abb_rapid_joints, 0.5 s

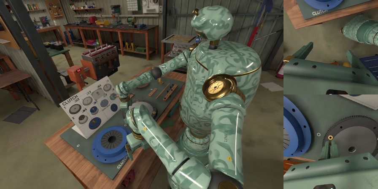R joints 65 -2 -65 59 90 -116 87, 514 11 93, 0 0 -100, 8 -100 0, 7. L joints 48 75 -44 127 124 -121 36, 344 352 207, 0 1 -100, -79 -62 0, 110. Torso joints 417. Base. Camera 266 664 750, 16 -79 -59, -99 -15 -7
T_ROB_R: MoveAbsJ [64.5,-1.8,-64.9,59.3,90.5,-116.4,87.4], vmax, fine, tool0;
T_ROB_R: g_MoveTo 6.7;
T_ROB_L: MoveAbsJ [48.4,75.4,-44.0,127.1,124.0,-121.0,36.4], vmax, fine, tool0;
T_ROB_L: g_MoveTo 110.0;
Set_torso [416.9];
Set_base [0.0,0.0,0.0];

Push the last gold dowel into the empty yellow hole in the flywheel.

T_ROB_R: MoveAbsJ [63.6,-2.3,-65.0,57.6,88.1,-113.7,84.9], vmax, fine, tool0;
T_ROB_R: g_MoveTo 0.0;
T_ROB_L: MoveAbsJ [48.3,75.4,-44.0,127.1,124.0,-121.0,36.3], vmax, fine, tool0;
Set_base [0.1,0.0,0.0];
